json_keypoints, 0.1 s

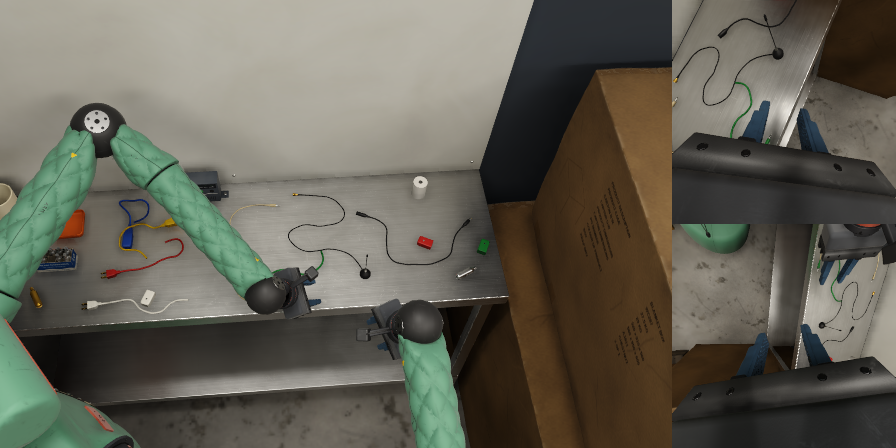R 617 -402 269, 9 40 -91, 48 78 39, 46. L 679 -191 128, 60 -18 -78, -61 -73 -30, 39. Camera 71 -615 1624, 46 27 -85, 53 -85 2
{"right": {"points": [605.8, -449.8, 377.9, 601.0, -427.6, 255.6, 633.0, -375.8, 281.6]}, "left": {"points": [607.5, -169.9, 221.6, 661.1, -212.9, 118.9, 697.4, -169.7, 136.8]}}

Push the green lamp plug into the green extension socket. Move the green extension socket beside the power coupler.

{"right": {"points": [612.2, -451.8, 375.1, 608.3, -429.9, 252.6, 639.5, -377.8, 278.8]}, "left": {"points": [607.6, -167.9, 222.4, 660.3, -210.6, 119.0, 696.7, -167.4, 136.7]}}
